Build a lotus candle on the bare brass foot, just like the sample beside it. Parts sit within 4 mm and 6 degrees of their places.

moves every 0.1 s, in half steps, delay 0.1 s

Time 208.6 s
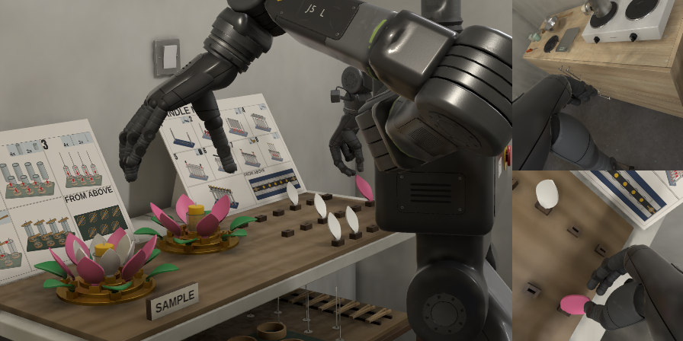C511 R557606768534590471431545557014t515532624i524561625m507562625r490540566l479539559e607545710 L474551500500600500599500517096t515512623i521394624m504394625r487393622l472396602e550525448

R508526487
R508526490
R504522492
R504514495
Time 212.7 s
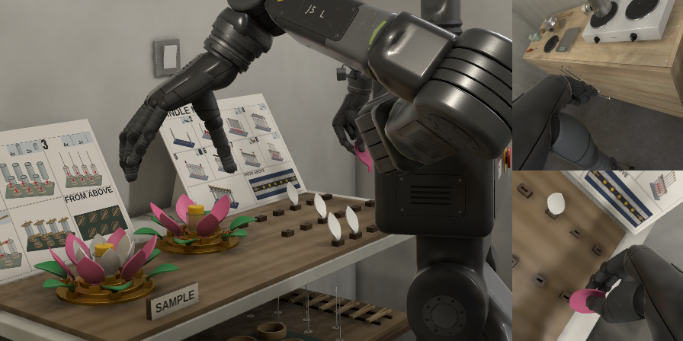C511 R559591765535590475427543552000t515541624i524554625m507553626r490542556l478542551e611545709 L475551500500600500599500517096t515512623i521394624m504394625r487393622l472396602e549526448

R473484482500440500500
R472494480498432501500
R470498477498428501500
R470498477500426500500
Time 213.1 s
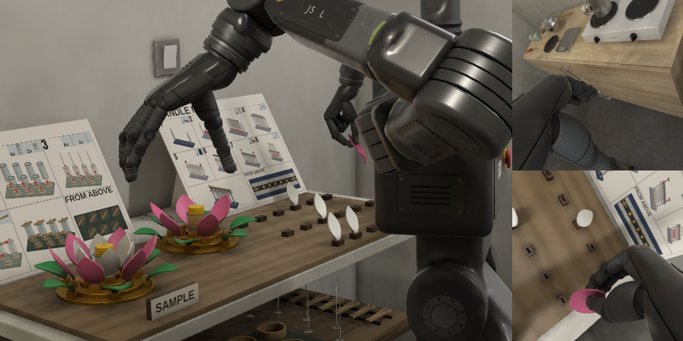C511 R554587762542590491412543519000t515541624i524554625m507553626r490542556l478542551e608545710 L474551500500600500599500517096t515512623i521394624m504394625r487393622l472396602e549526448

R467498477500426500500
R465500473498426501500
R460500470498428501500e477498506
R455498466498428501500e476496507
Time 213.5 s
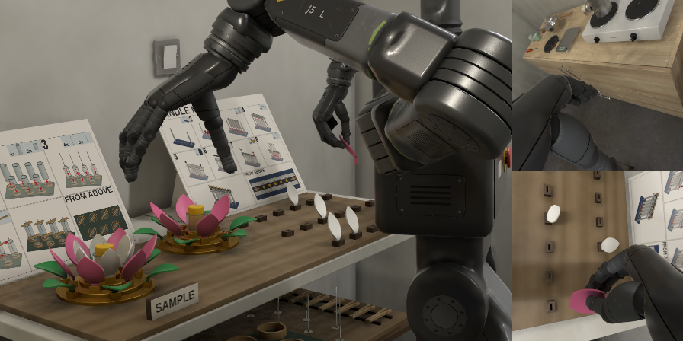C511 R548587758540591513414542472000t515541624i524554625m507553626r490542556l478542551e603545712 L474551500500600500599500517096t515512623i521394624m504394625r487393622l472396602e549526448

R451498464498428501500e473496507
R448500460498426501500e470500509
R445498455500426500500e467498508
R444498454500426500500
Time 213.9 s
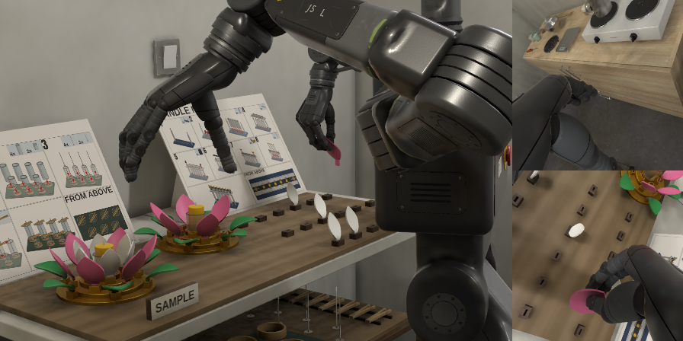C511 R538587751528591530439541432000t515541624i524554625m507553626r490542556l478542551e597545713 L474551500500600500599500517096t515512623i521394624m504394625r487393622l472396602e550525448

R443498449498428501500
R444500447497428499500
R440500442497426499500
R438498438497426499500
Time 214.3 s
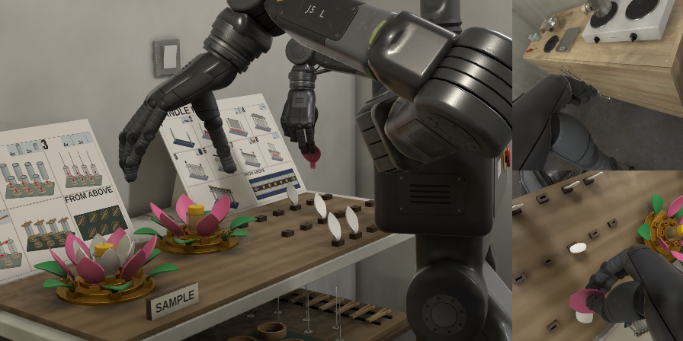C511 R526587742509591540481541411000t515541624i524554625m507553626r490542556l478542551e590545714 L474551500500600500599500517096t515512623i521394624m504394625r487393622l472396602e550526448

R439498433497426499500
R440500427499428498500
R440500420499428498500e450494498
R440500417497430499500
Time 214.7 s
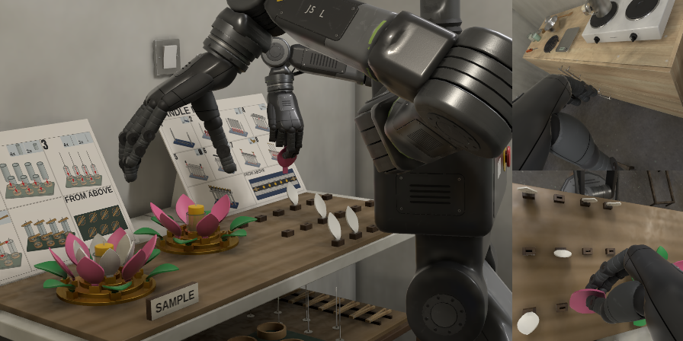C511 R513587728488592538530540413000t515541624i524554625m507553626r490542556l478542551e580545714 L474551500500600500599500517096t515512623i521394624m504394625r487393622l472396602e550526448

R441498414497430499500
R443498410499430498500
R442500406500432500500
R446500404499434498500e435484484
